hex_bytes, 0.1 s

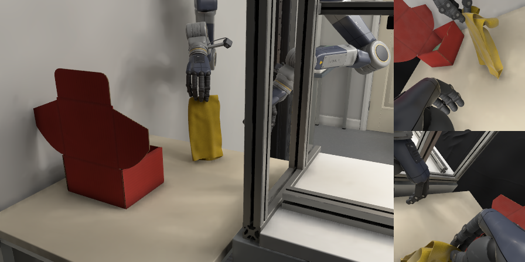R 16 333 1241, 0 99 -13, 4 -13 -99, 0, tips 14 37 125, 22 52 126, 4 51 126, -12 47 122, -28 49 110. L 185 416 1153, 0 100 0, 98 0 20, 39, tips 15 -20 124, 21 -74 125, 4 -74 125, -13 -75 122, -28 -76 109. Base. Camera 549, -1 34 94, 100 3 0

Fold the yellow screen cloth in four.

7FB7F38018057FB8AAFFF800800800800800800800800800800800800800800800800800800800800800980800800800800800800800800800800800800800800800800800800
